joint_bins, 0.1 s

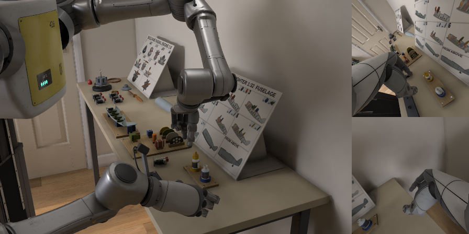R joints 11 55 -54 121 -19 -37 138, 546 -163 94, 33 75 -57, 92 -40 0, 28, tips 14 20 134, 17 82 135, 6 47 80, -11 43 71. L joints 99 24 -111 86 -71 92 6, 494 66 142, 1 2 -100, 38 -92 -2, 22, tips 14 -24 134, 16 -77 136, 6 -46 80, -11 -43 71. Torso joints 789. Base. Camera 561 -901 597, -10 92 -37, 100 10 -2

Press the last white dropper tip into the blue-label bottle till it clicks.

128 132 129 127 130 133 127 69 128 128 128 128 128 128 128 128 128 128 128 128 123 129 131 122 142 125 151 53 128 128 128 128 128 128 128 128 128 128 128 128 128 128 128 128
